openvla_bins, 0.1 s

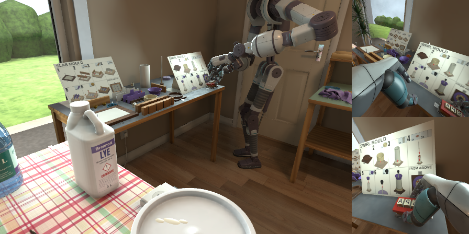R 306 -288 1947, -45 87 -19, -75 -26 61, 27, tips 24 25 153, 22 89 154, 9 55 79. L 273 -333 1667, -11 45 89, 99 -4 14, 25, tips 22 -26 153, 22 -89 155, 9 -54 93. Base. Camera 1304, 1 -92 -40

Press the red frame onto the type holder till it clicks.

128 129 128 128 128 128 27 128 128 128 128 128 128 128 128 128 128 128 128 128 128 128 54 128 128 128 128 128 128 128 128 128 128 128 128
